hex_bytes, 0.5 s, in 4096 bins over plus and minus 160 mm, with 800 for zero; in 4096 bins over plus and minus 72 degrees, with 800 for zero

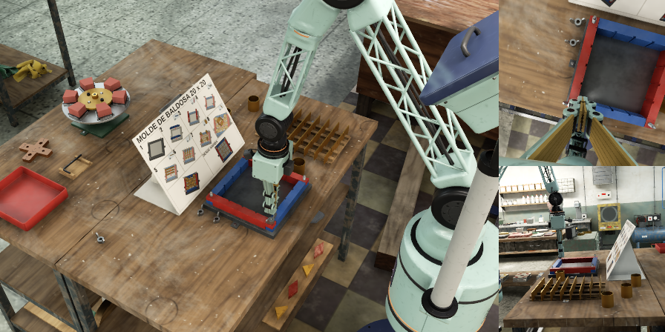R 62 1315 1229, -1 100 -1, 41 1 91, 0. Base. Camera 1403, 0 68 73, 100 0 0

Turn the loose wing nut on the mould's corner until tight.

6A25EB8037FE80663DFFF800800800
